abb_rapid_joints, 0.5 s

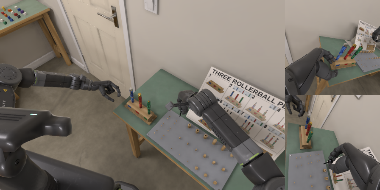R joints 108 70 -97 115 81 -59 26, 481 -269 182, 0 0 -100, 92 39 0, 11, tips 15 33 124, 24 58 125, 6 59 126, -10 42 58, -22 41 53. L joints 108 35 -143 82 36 35 121, 535 90 81, -34 -74 -57, -91 42 -1, 29, tips 15 -25 125, 24 -69 126, 6 -69 126, -10 -40 66, -21 -39 59. Torso joints 245. Base. Camera 17 -259 868, 57 21 -79, 29 -96 -5
T_ROB_R: MoveAbsJ [108.1,69.7,-96.7,115.3,80.9,-59.3,26.4], vmax, fine, tool0;
T_ROB_R: g_MoveTo 11.0;
T_ROB_R: Set_thumb [15.0,32.6,124.3];
T_ROB_R: Set_index [23.7,58.1,125.4];
T_ROB_R: Set_middle [5.9,59.1,125.6];
T_ROB_R: Set_ring [-9.7,41.6,58.2];
T_ROB_R: Set_little [-21.9,40.8,52.7];
T_ROB_L: MoveAbsJ [107.9,34.6,-143.1,82.0,35.5,34.6,121.1], vmax, fine, tool0;
T_ROB_L: g_MoveTo 29.5;
T_ROB_L: Set_thumb [14.5,-24.7,124.7];
T_ROB_L: Set_index [23.7,-69.3,125.7];
T_ROB_L: Set_middle [6.3,-69.1,125.7];
T_ROB_L: Set_ring [-10.0,-40.5,65.8];
T_ROB_L: Set_little [-21.2,-39.0,59.5];
Set_torso [244.5];
Set_base [0.0,0.0,0.0];

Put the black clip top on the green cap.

T_ROB_R: MoveAbsJ [111.9,49.2,-96.5,111.7,77.6,-63.7,44.6], vmax, fine, tool0;
T_ROB_R: g_MoveTo 0.0;
T_ROB_R: Set_thumb [15.4,38.9,122.7];
T_ROB_R: Set_index [23.4,55.3,124.5];
T_ROB_R: Set_middle [5.8,56.1,124.3];
T_ROB_R: Set_ring [-9.8,41.8,58.4];
T_ROB_R: Set_little [-21.6,40.8,52.6];
T_ROB_L: MoveAbsJ [108.2,34.7,-143.2,82.4,35.5,34.5,121.1], vmax, fine, tool0;
T_ROB_L: g_MoveTo 30.0;
T_ROB_L: Set_thumb [14.7,-24.7,124.7];
T_ROB_L: Set_index [23.3,-68.9,125.7];
T_ROB_L: Set_middle [6.2,-69.0,125.7];
T_ROB_L: Set_ring [-10.1,-40.9,65.6];
T_ROB_L: Set_little [-21.4,-39.5,59.1];
Set_torso [243.5];
Set_base [-0.1,-0.1,0.0];
